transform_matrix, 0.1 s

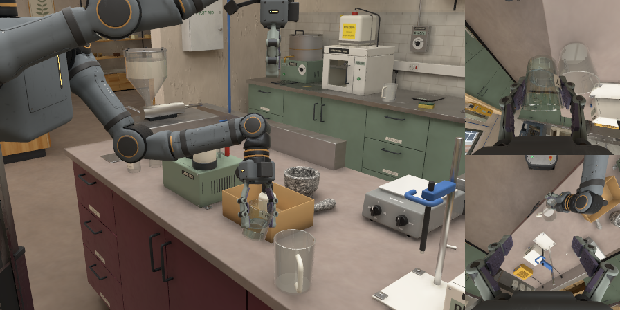R 615 26 1427, 0 0 -100, 0 100 0, 106. L 585 72 1069, 8 -45 -89, 82 53 -20, 60. Camera 652 -888 1550, -13 94 -31, 99 13 -1
right matrix: -1.000 -0.001 -0.002 0.615 -0.001 1.000 -0.002 0.026 0.002 -0.002 -1.000 1.427; gripper: 0.106
left matrix: -0.562 0.824 0.075 0.585 0.716 0.530 -0.454 0.072 -0.413 -0.201 -0.888 1.069; gripper: 0.060

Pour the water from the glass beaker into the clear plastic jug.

right matrix: -1.000 -0.001 -0.003 0.615 -0.001 1.000 -0.003 0.026 0.003 -0.003 -1.000 1.427
left matrix: -0.777 0.629 -0.033 0.595 0.571 0.681 -0.458 0.055 -0.266 -0.374 -0.888 1.066; gripper: 0.052
